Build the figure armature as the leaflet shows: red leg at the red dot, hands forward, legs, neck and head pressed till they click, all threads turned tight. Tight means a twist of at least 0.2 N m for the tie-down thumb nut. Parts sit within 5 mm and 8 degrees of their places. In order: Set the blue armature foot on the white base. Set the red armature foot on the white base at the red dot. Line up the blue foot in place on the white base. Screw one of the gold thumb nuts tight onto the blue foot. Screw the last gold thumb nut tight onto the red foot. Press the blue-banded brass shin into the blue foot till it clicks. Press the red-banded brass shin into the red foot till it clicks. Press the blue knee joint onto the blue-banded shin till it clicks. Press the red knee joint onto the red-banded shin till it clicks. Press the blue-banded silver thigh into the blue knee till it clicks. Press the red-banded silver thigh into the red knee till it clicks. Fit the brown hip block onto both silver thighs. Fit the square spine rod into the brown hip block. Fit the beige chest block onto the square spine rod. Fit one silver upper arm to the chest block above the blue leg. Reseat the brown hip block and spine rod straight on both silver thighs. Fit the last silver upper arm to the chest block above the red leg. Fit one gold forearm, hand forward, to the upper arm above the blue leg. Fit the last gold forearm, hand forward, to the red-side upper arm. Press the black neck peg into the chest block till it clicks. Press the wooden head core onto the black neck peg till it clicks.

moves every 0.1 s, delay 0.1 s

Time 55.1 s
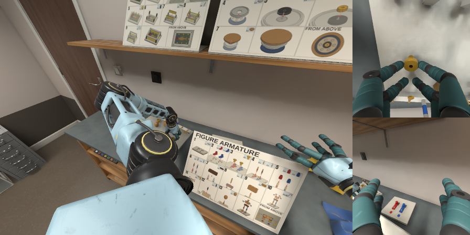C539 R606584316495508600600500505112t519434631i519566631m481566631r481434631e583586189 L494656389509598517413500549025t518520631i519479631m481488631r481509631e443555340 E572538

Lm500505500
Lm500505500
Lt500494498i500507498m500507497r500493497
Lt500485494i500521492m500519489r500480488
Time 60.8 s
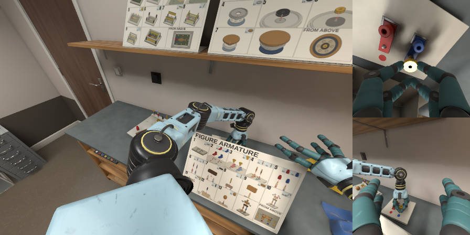C538 R605585317495508600600500505112t519434631i519566631m481566631r481434631e583586189 L586651361497598480600503498019t518516630i519481630m481495630r481504631e518577344 E572538

L491499502500573500500
L492500504500573500500
L493500506500574500500
L494500507500574500500t500480492i500536479
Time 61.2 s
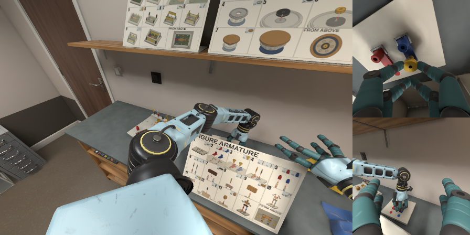C538 R605585317495508600600500505112t519434631i519566631m481566631r481434631e583586189 L583651362483598489563502422019t518516630i519481630m481495630r481504631e523576341 E572538

L496500508500574500500
L498500508500573500500
L500500508500573500500
L502500507500573500500e489493509
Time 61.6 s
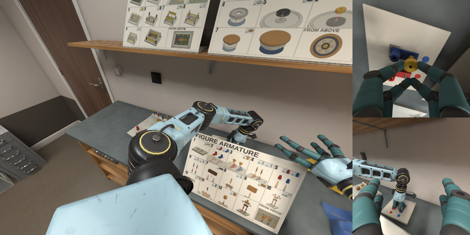C538 R605585317495508600600500505112t519434631i519566631m481566631r481434631e583586189 L582651366481598506481502402019t518517630i519481630m481495630r481504631e522575342 E572538

L504500506500572500500e487492510
L504500505500566500500
L504500503500555500500
L503500501500536500500
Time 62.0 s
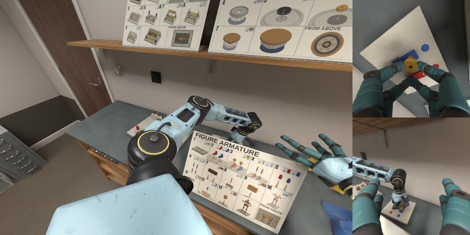C538 R605583317495508600600500505112t519434631i519566631m481566631r481434631e583585189 L583650368491598518415502447019t518517630i519481630m481495630r481504631e517571346 E572538

hold
hold
hold
hold
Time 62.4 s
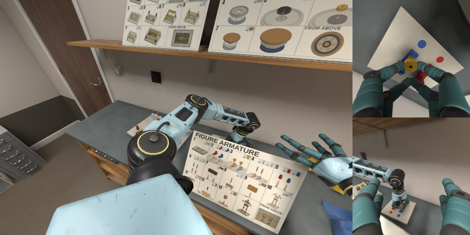C538 R605583317495508600600500505112t519434631i519566631m481566631r481434631e583585189 L584650369495598519405502468019t518517630i519481630m481495630r481504631e514571347 E572538

L499499499t500484494i500528487m500524485r500475484
L499498498501498499500t500495499i500510497m500509496r500491496
L497496498501487499500t500501500i500499500m500499500r500501500
L496493497501472500500t500503500i500497500m500497500r500503500
L495492495500454500500t500505500i500495500m500495500r500505500
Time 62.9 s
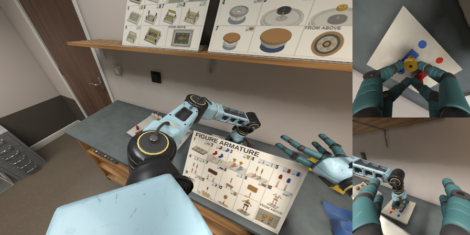C539 R605583317495508600600500505112t519434631i519566631m481566631r481434631e583585189 L583649369494598520408503460023t518518631i519479631m481493631r481506631e514571347 E572538

L495492492500440500500t500510500i500490500m500484500r500518500
L495495490500432500500t500510500i500491500
L496497490501428500500t500504500i500497500m500487500
L497498490501428500500t500498500i500503500
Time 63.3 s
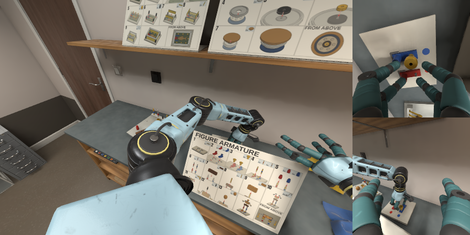C538 R605583317495508600600500505112t519434631i519566631m481566631r481434631e583585189 L582647367483598511456502410041t518528631i519471631m481480631r481520631e518571345 E572538

L500499490501428500500m500497500
L501499490500428500500
L503499490500427500500
L505498491500427500500
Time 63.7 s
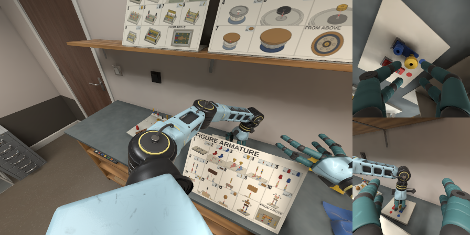C538 R605583317495508600600500505112t519434631i519566631m481566631r481434631e583585189 L582647363481598494539502408034t518525631i519474631m481476631r481524631e522573342 E572538

L506499493500428500500
L506499495500428500500
L507499497500428500500e489498507
L507499499500427500500
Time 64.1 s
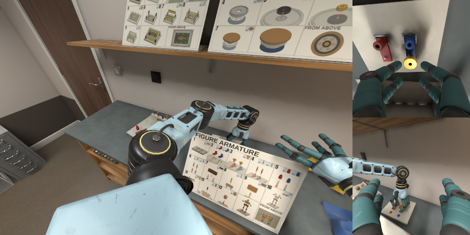C538 R605583317495508600600500505112t519434631i519566631m481566631r481434631e583585189 L585647361492598481595502470034t518525631i519475631m481476631r481524631e520574343 E572538

L507499500500427500500
L506499502500427500500
L506499504500428500500
L505498505500428500500
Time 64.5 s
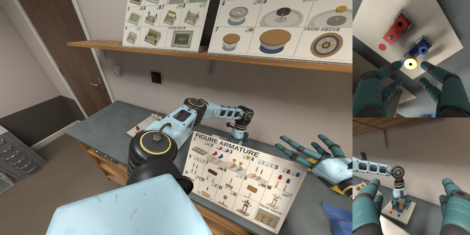C539 R605584316495508600600500505112t519434631i519566631m481566631r481434631e583586189 L588648362509598482585502553034t518525631i519475631m481476631r481524631e514574346 E572538

L503499506500428500500
L501498507500427499500
L500499507500427499500
L498499507500427499500
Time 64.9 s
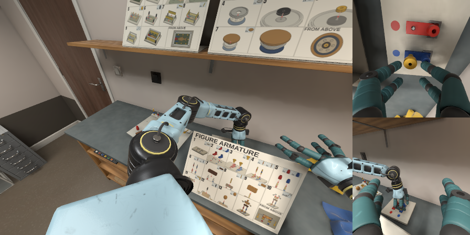C539 R605584316495508600600500505112t519434631i519566631m481566631r481434631e583586189 L590648365519598495515502599034t518525631i519475631m481476631r481524631e508573349 E572538

L496499506500427500500
L494501506500427500500
L493503505500429500500e510500496
L492505503500436499500e512501496
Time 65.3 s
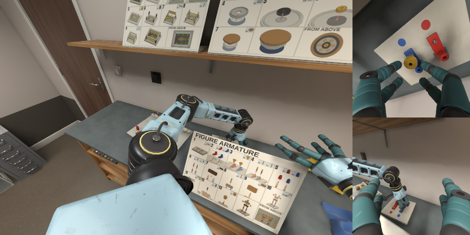C539 R605584316495508600600500505112t519434631i519566631m481566631r481434631e583586189 L588648368516598511434502575034t518525631i519475631m481476631r481524631e506572350 E572538

L493505501501446499500e513501496
L495504500501465500500
hold
L499499499500494500500
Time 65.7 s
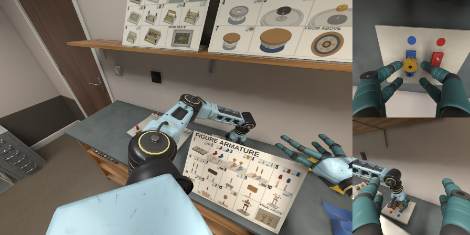C539 R605583317495508600600500505112t519434631i519566631m481566631r481434631e583585189 L586650369508598519404502527034t518525631i519475631m481476631r481524631e509571349 E572538

hold
hold
hold
Lt500496500i500504500m500504500r500495500
L499499499500501500500
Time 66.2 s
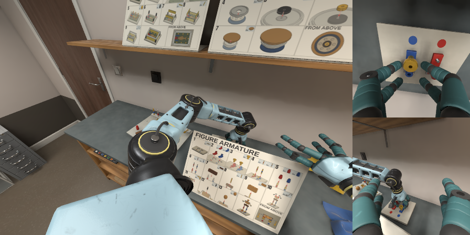C539 R605583317495508600600500505112t519434631i519566631m481566631r481434631e583585189 L586650369507598519403503525034t518525631i519475631m481476631r481524631e510571349 E572538

Lt500496500m500505500r500495500
Lt500496500i500504500m500504500r500495499
Lt500496500m500504500r500495500
L499499498500501500500t500496500i500499500m500504500r500495500
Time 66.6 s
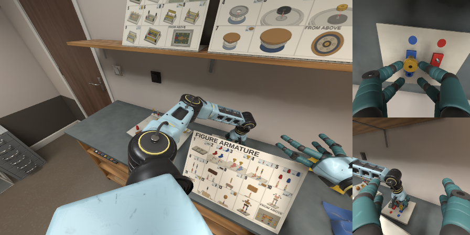C539 R605583317495508600600500505112t519434631i519566631m481566631r481434631e583585189 L586650369507598519403503525026t518520631i519478631m481480631r481519631e510571349 E572538

Lt500501500m500504500r500496500
Lm500504500r500495500
Lm500504500r500495500
Lm500499500r500495500
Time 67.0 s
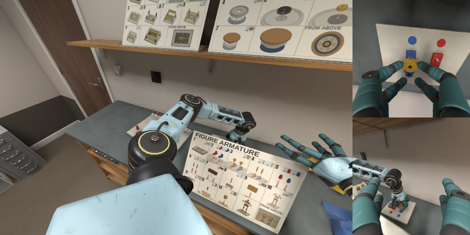C539 R605583317495508600600500505112t519434631i519566631m481566631r481434631e583585189 L586650369508598519404502526026t518519631i519477631m481484631r481514631e510571349 E572538

L500499499500501500500r500495500
Lm500498500r500495500
Lr500495500
Li500501500m500501500r500499500
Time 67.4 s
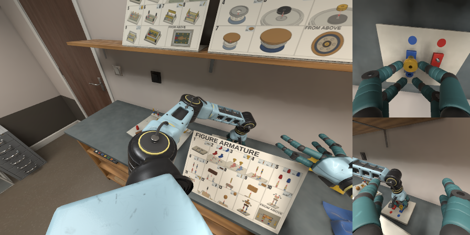C538 R605583317495508600600500505112t519434631i519566631m481566631r481434631e583585189 L586650369508598518404502527027t518520631i519477631m481484631r481509631e510571349 E572538

L499499498500501500500t500491497i500515496m500515495r500487494
L499499498500503500500t500496500i500504500m500504500r500498500
L500499498500512500500t500501501i500499501m500503501
L502498498500525500500m500502502
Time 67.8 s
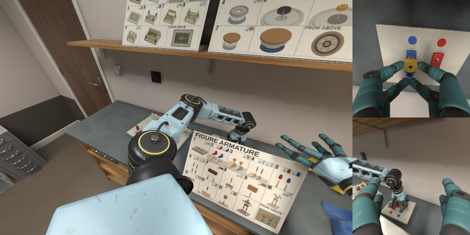C539 R605583317495508600600500505112t519434631i519566631m481566631r481434631e583585189 L586650369508598518404502528022t518518630i519480631m481490630r481503629e510571349 E572538

L504499496500543500500
L505499495500558499500m500505500
L505499494500567499500t500498499i500503499m500505499r500498499
L505499492500571499500t500488496i500517494m500516492r500484492
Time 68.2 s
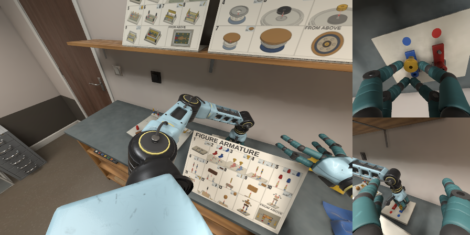C538 R605583317495508600600500505112t519434631i519566631m481566631r481434631e583585189 L588650368515598513425502566026t518520632i519478632m481491632r481505631e508571350 E572538

L503499491500573499500t500480491i500530486m500527483r500472482
L502499490500573499500t500476489i500536481m500533476r500466475
L499499490500573499500
L498498489500573499500i500535481
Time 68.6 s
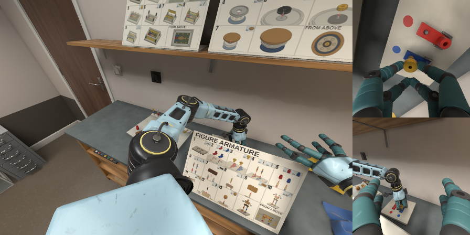C539 R605583316495508600600500505112t519434631i519566631m481566631r481434631e583585189 L590650365520598497499503600020t518516630i519480631m481493631r481503631e507573349 E572538

L496498490500573499500t500479490
L494498491500573500500e523502487
L492498492500573500500
L491498494500573499500
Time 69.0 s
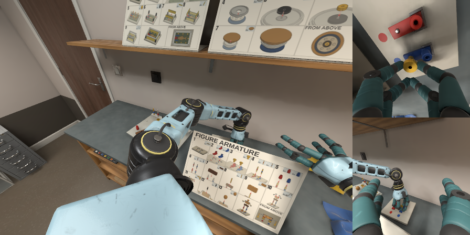C539 R605583316495508600600500505112t519434631i519566631m481566631r481434631e583585189 L589650362511598483576503565019t518516630i519480631m481493631r481503631e512575347 E572538

L490499496500573499500
L490498497500573499500
L490498500501573500500
L491498501501573500500
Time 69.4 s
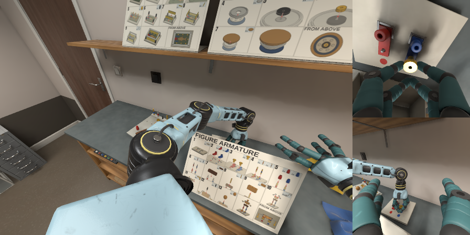C538 R605584317495508600600500505112t519434631i519566631m481566631r481434631e583586189 L585651361495598480599502485019t518516630i519480631m481493631r481503631e520576343 E572538

L492498503500573500500
L492498505500572500500
L494499506500572500500
L496499507500573499500
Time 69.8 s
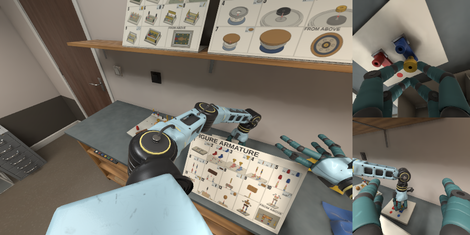C538 R605584317495508600600500505112t519434631i519566631m481566631r481434631e583586189 L582651363481598491553502415019t518516630i519481631m481493631r481503631e523575341 E572538

L498499508500573500500
L500498508500573500500
L502499508500572500500
L503499507500571500500
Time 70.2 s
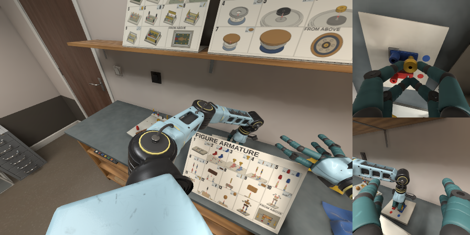C538 R605584317495508600600500505112t519434631i519566631m481566631r481434631e583586189 L582651366482598509469503405019t518516630i519481631m481493631r481503631e520574343 E572538

L504499505500564500500
L504499504500553500500
L503499502499534500500
L501498500499517500500
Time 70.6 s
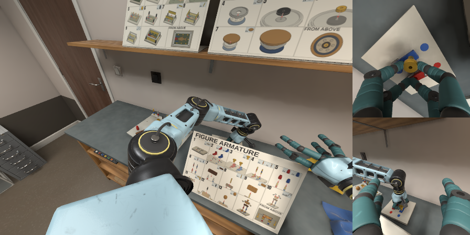C538 R605584317495508600600500505112t519434631i519566631m481566631r481434631e583586189 L583651369493598519412503453019t518516630i519481631m481493631r481503631e515572346 E572538

L500499499500506500500
hold
hold
hold
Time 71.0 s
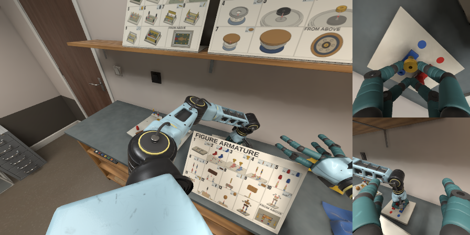C538 R605584317495508600600500505112t519434631i519566631m481566631r481434631e583586189 L584651369496598520405503468019t518516630i519481631m481493631r481503631e514572347 E572538

Lt500489496i500519493m500518491r500482490e504497499
L499498499t500501500i500501500m500501500r500501500
Lt500502500i500498500m500498500r500502500
Lt500504500i500496500m500496500r500504500
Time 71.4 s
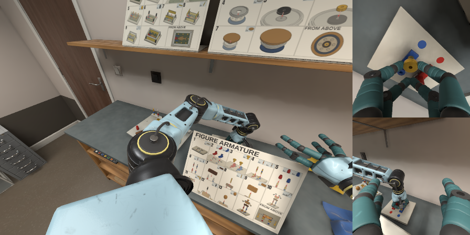C538 R605583317495508600600500505112t519434631i519566631m481566631r481434631e583585189 L584650369496598520405503468022t518518630i519480631m481492631r481504631e514571347 E572538

Lt500509500i500491499m500485499r500514499
Lt500511501i500490500m500485500r500519500
Lt500506501i500495500
Lt500499500i500502500m500493500
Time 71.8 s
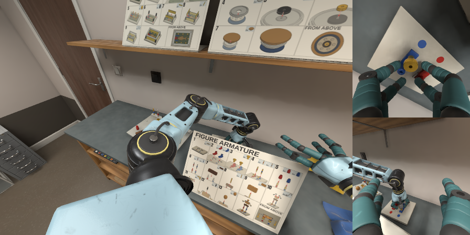C539 R605583317495508600600500505112t519434631i519566631m481566631r481434631e583585189 L584650369496598520405503467040t518527631i519472631m481480631r481518631e514570347 E572538

L498498498500493500500t500496500
L497495497500480500500t500497500
L496492495500463500500
L495492494500446500500
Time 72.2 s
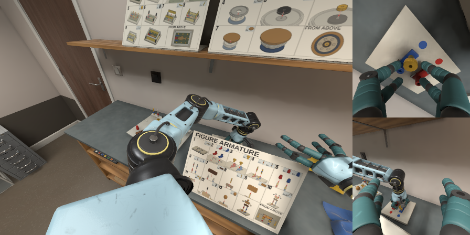C539 R605583317495508600600500505112t519434631i519566631m481566631r481434631e583585189 L583649369493598519411502455034t518525631i519474631m481475631r481524631e515570347 E572538

L495494492500435500500
L495496490500430500500
L497498489501429500500
L498498489501428501500
